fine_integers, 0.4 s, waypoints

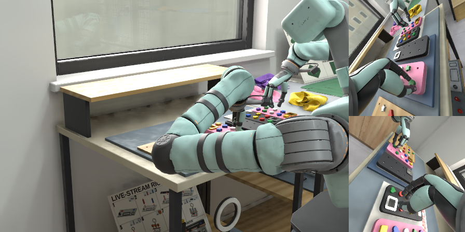R 516 -314 85, 1 2 -100, 49 87 2, 15, tips 12 25 104, 18 53 105, 3 53 106. L 489 -49 54, 1 -2 -100, -61 80 -2, 5, tips 13 -26 104, 13 -51 106, 5 -37 55. Base. Camera -217 1031 479, 64 -72 -28, -75 -66 0
51636,-31412,8524,8022,30321,284,1537,1245,2530,10437,1761,5349,10547,334,5305,10554,48861,-4863,5430,-10014,29718,-345,504,1277,-2622,10430,1294,-5113,10556,531,-3660,5492,0,0,0

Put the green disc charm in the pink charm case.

51651,-31392,8521,8023,30322,285,1589,1229,2530,10432,1763,5292,10527,336,5303,10516,49161,-4598,6230,-9795,29818,-242,918,1308,-2385,10436,1313,-5447,10614,523,-3657,5476,-21,-108,0
